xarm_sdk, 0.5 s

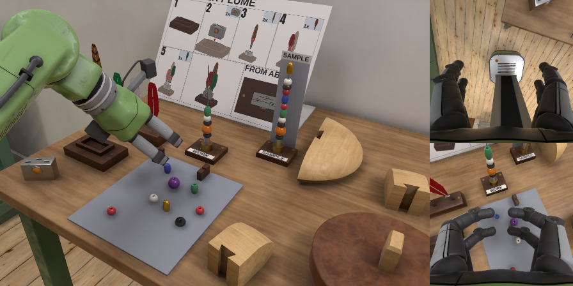R 586 -231 78, 53 -34 -77, -53 -85 0, 19, tips 18 -18 131, 18 18 131, -18 18 131, -18 -18 130. L 381 76 127, 0 0 -100, 0 -100 0, 126, tips 18 74 147, 18 -74 147, -18 -74 147, -18 74 147. Base. Camera 121 -459 405, 82 23 -53, 29 -96 3
right.set_servo_cartesian([585.6, -231.3, 78.3, 179.9, -39.2, -32.2])
right.set_gripper_position(131)
right.move_thumb(18.4, -17.5, 130.9)
right.move_index(18.4, 17.9, 130.5)
right.move_middle(-18.4, 17.8, 130.7)
right.move_ring(-18.4, -17.6, 130.3)
left.set_servo_cartesian([381.1, 76.0, 127.0, -180.0, 0.2, 0.0])
left.set_gripper_position(850)
left.move_thumb(18.4, 74.0, 146.6)
left.move_index(18.4, -74.1, 146.5)
left.move_middle(-18.4, -74.1, 146.5)
left.move_ring(-18.4, 74.1, 146.5)
base.move(0.0, 0.0, 0.0)

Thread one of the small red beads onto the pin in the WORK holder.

right.set_servo_cartesian([503.6, -205.1, 47.1, 179.7, -39.0, -32.2])
right.set_gripper_position(129)
right.move_index(18.4, 17.9, 130.6)
right.move_middle(-18.4, 17.6, 130.8)
right.move_ring(-18.4, -17.4, 130.3)
left.set_servo_cartesian([381.3, 75.8, 127.0, -179.9, 0.2, 0.0])
base.move(-0.1, 0.0, 0.0)
